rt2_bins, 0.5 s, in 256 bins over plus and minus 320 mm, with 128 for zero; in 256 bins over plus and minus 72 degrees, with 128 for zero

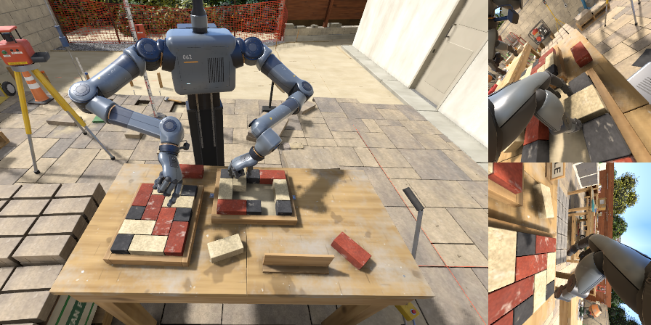R 601 -216 175, 28 -60 -75, 91 42 0, 50, tips 17 1 124, 28 92 125, 6 44 75, -13 41 67. L 481 82 74, 0 0 -100, 11 99 0, 34, tips 16 -12 124, 27 -80 125, 6 -45 63, -14 -43 56. Base. Camera 1111 -86 759, -70 21 -68, 24 97 4

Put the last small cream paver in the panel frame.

0 128 128 128 128 128 128 121 128 128 128 128 128 128 128 128 128 128 128 128 128 128 132 128 128 128 125 128 135 128 129 121 128 128 129 131 128 128 130 128 128 128
